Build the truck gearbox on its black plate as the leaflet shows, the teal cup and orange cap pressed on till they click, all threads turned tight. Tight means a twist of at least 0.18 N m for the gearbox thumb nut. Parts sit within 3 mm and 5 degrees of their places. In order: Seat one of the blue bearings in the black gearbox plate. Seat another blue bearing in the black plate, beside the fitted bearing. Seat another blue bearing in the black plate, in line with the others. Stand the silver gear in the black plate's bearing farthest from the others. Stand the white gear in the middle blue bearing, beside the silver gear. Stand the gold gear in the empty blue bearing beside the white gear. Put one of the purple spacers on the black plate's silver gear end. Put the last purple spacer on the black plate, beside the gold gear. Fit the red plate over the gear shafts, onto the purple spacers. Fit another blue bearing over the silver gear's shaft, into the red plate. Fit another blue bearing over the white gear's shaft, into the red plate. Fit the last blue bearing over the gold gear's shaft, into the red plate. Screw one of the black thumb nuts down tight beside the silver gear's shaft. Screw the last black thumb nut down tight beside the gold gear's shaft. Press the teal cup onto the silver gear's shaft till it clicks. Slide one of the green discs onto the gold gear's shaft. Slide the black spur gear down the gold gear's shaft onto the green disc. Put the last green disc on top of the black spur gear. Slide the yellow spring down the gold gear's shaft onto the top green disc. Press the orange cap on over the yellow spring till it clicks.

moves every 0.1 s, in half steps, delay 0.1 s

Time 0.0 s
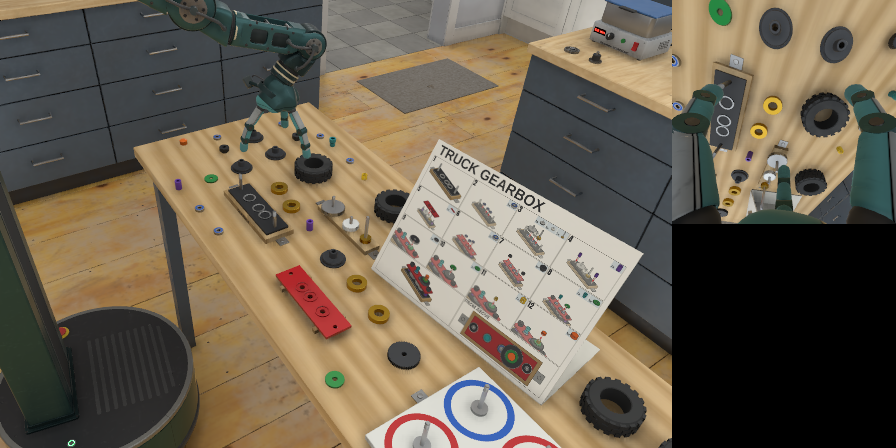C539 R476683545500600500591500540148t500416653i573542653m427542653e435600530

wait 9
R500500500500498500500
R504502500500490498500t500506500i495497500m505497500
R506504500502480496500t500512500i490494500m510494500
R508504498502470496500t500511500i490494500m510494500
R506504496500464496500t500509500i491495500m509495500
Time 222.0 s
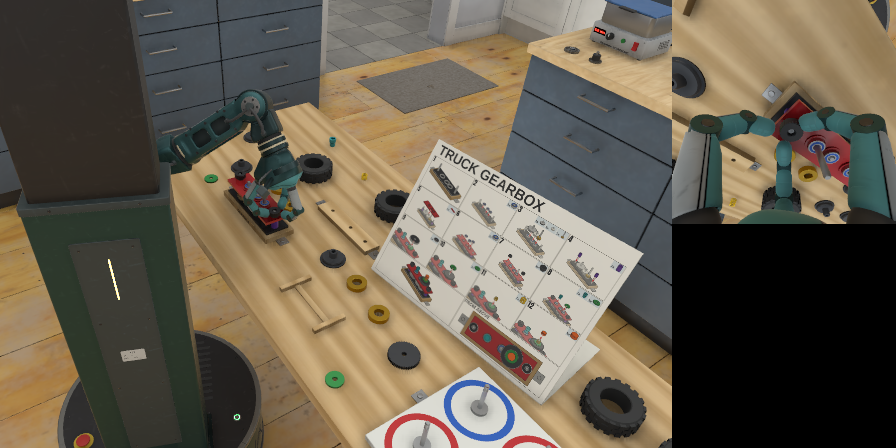C539 R479700497500600500429500570028t500480635i523513638m483510635e409671498

R469502483i494496497
R475506462i499499500m499501501
R495504458t500507497i501501501
R520498472t500505497i502501501
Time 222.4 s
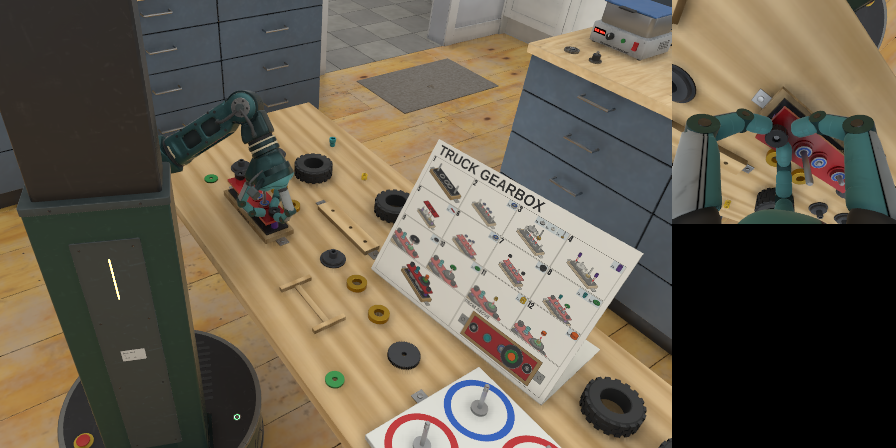C539 R475700493500600500429500570028t500479635i516509636m477513638e404671497

R522500498t500501499
R515502516t500499500m508495496
R505502515m508495496
Rm504498498
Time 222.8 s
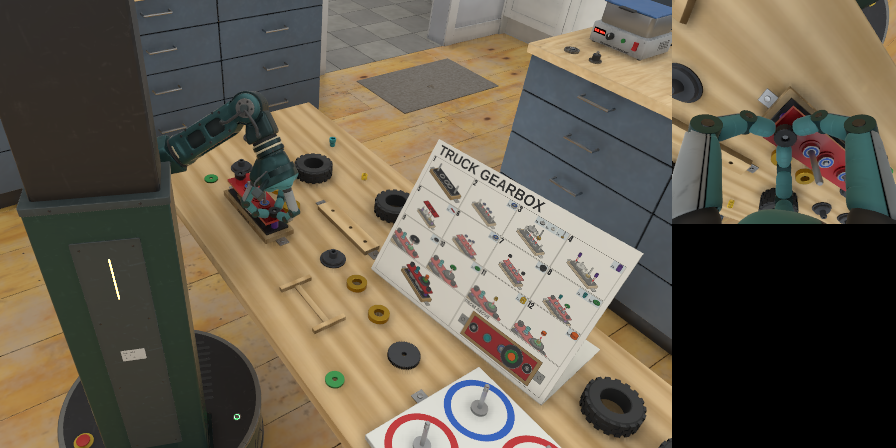C539 R478700495500600500429500570025t500480635i518510636m482510636e406671497

R496498503m501500500
hold
Rm499500500
R502500500
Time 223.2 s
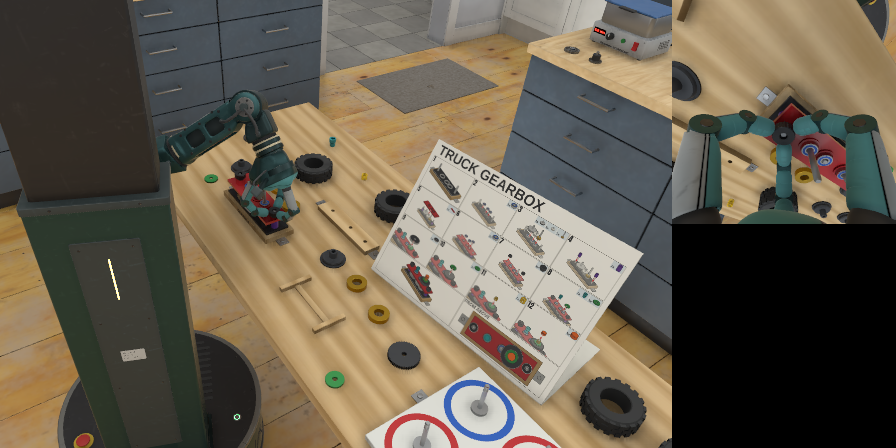C539 R478700495500600500429500570025t500479635i518510636m482510636e406671497

R500500500500492500500
R498498502500454500500
R498498502500420500500
R500500500500434500500
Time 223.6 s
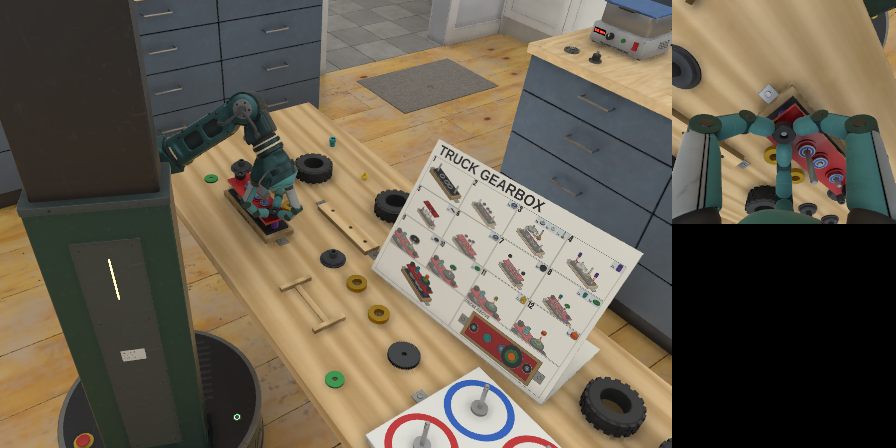C539 R478700495500600500416500554026t500479635i518510636m481511636e405671497

hold
hold
Rt500499501i501501500
hold
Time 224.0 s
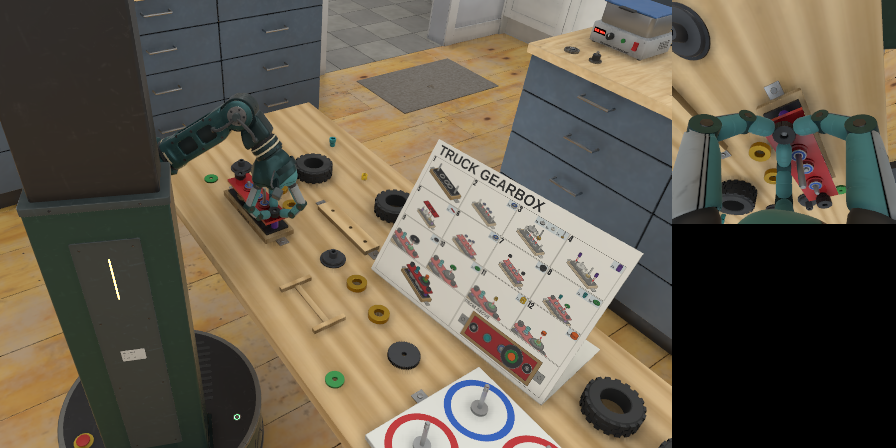C539 R478700495500600500407500536026t500479635i518510636m481511636e402671496

hold
R498500500
R498500500
hold
Rt500499501
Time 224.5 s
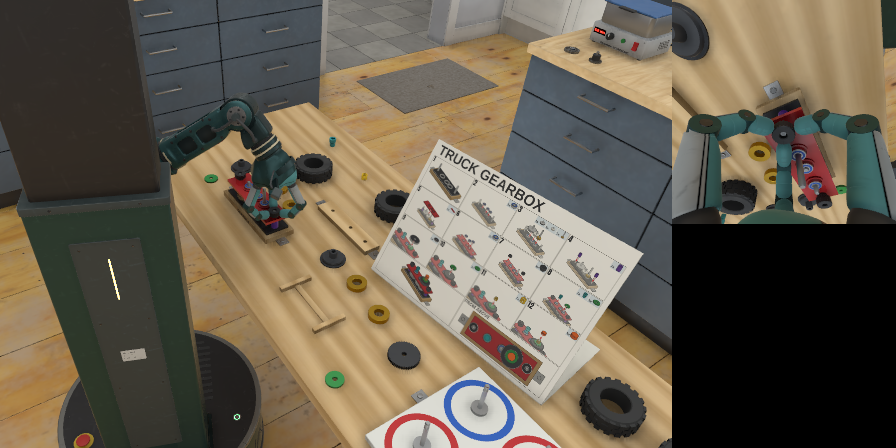C539 R478700495500600500407500536027t500478636i519511636m481511636e402671496

Rm499500500
hold
Rt500505500i496498500m504498500
hold
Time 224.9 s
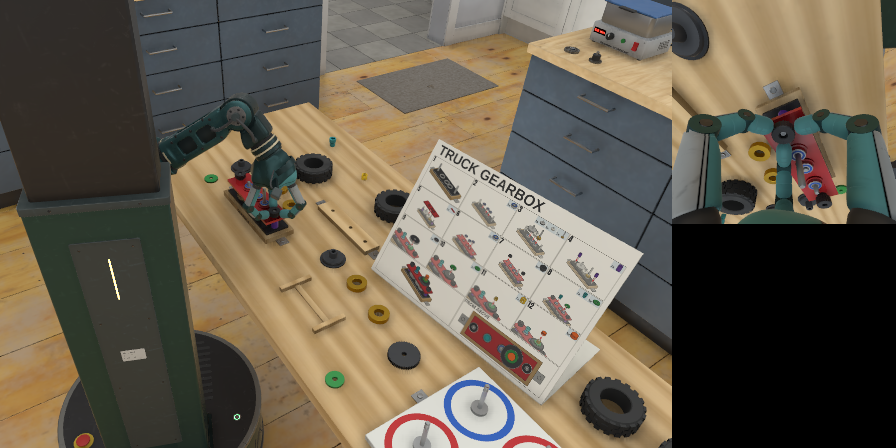C539 R478700495500600500407500536028t500478637i519511636m481511636e402671496

Rt500505500i496498500
R498500500t500499500i500500499m504498500
Rt500507495i489494493m510494493
Rt500516488i480488483m519489483
Rt500518487i479488482m520488481
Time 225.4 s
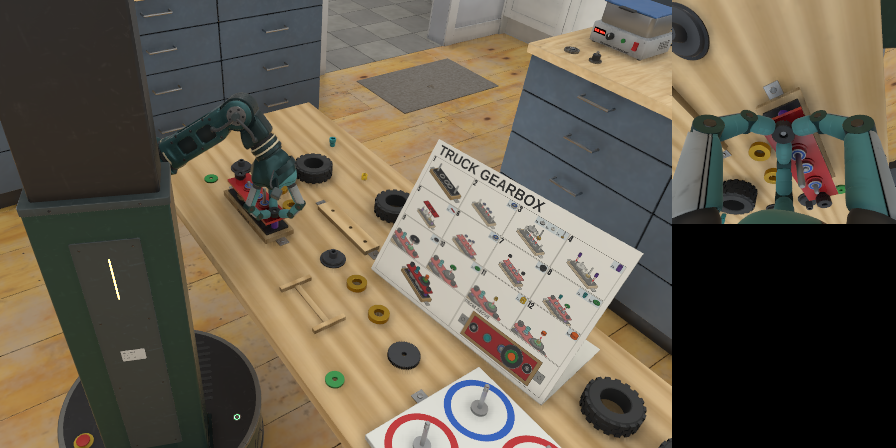C539 R478700495500600500407500536020t500481636i516509636m485508636e402671496

Rt500516488i480488483m519489483
R500498500500524500500t500518487i478487481m521488481
R498498500500568500500t500520485i476486477m523486477
R498498500500602500500t500521484i475485476m525486476
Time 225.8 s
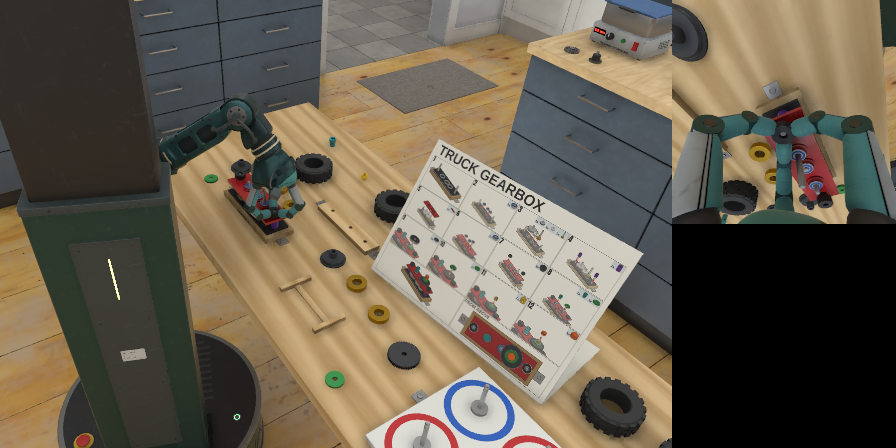C539 R477700495500600500409500541019t500481636i515509636m485509636e402671496

R498498500500616500500
R500498500500594498500
R498498500500550498500
hold
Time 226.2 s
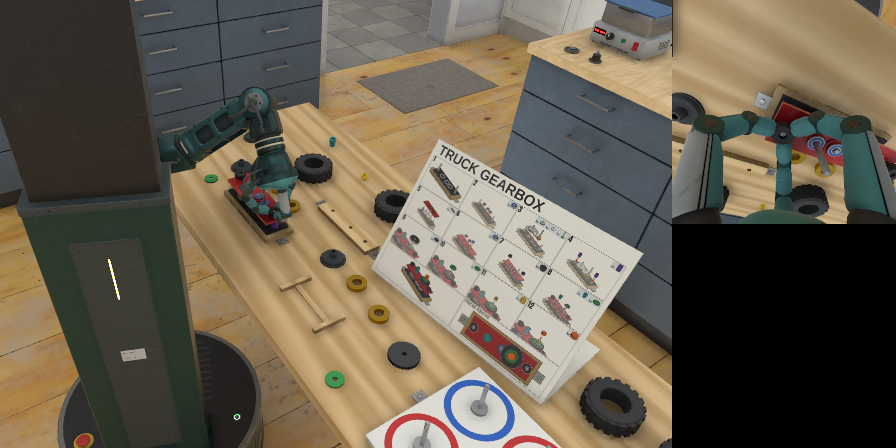C539 R478700495500600500457500590019t500481636i515509636m485509636e411670499

hold
Rt500516488i480488483m520488482
R498496500t500506496i492495495m508495495
R498498500t500499500i500500501m500500501
R498498500500494500500t500499500i501501500m499501500
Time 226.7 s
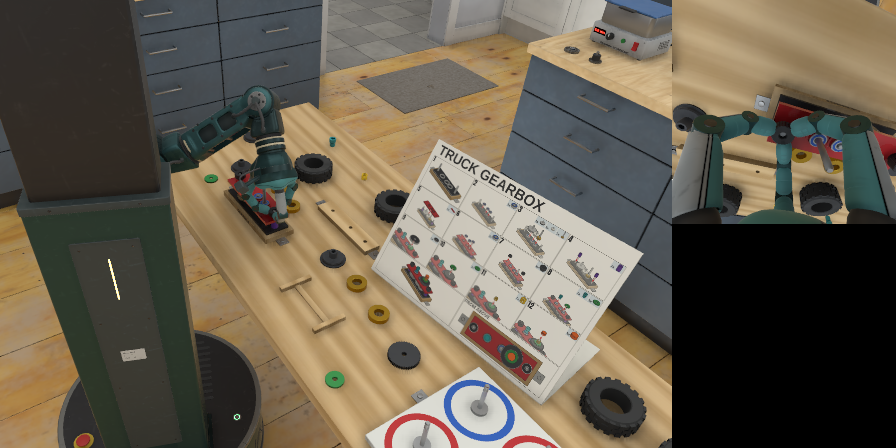C539 R478700495501600500463500593019t500481637i515509636m485509636e412670499

R498500500500454500500t500498500i502501500m498501500
R498502500500412500500t500498499i502501499m498501499
R498500500500388500500t500497499i502501499m498501499
R500498500500392500500
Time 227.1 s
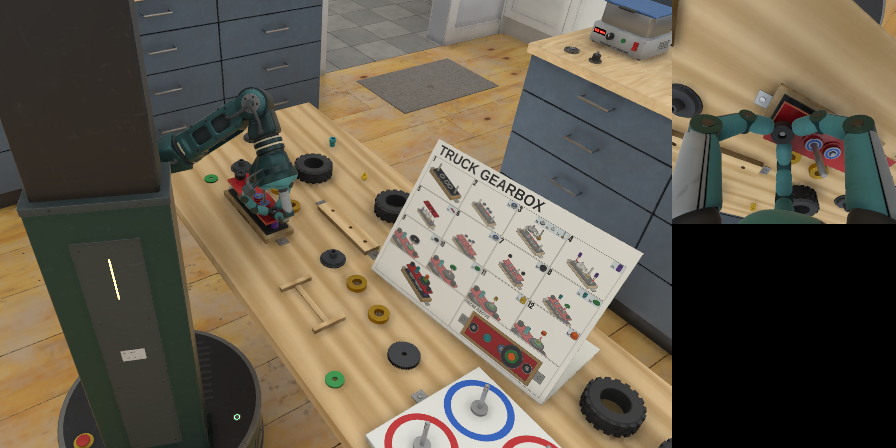C539 R477700496500600500429500571025t500478637i517510636m483510636e405671497

R502498500500430498500
R502500498500472498500t500501500i501501500m499501500
hold
R500500500
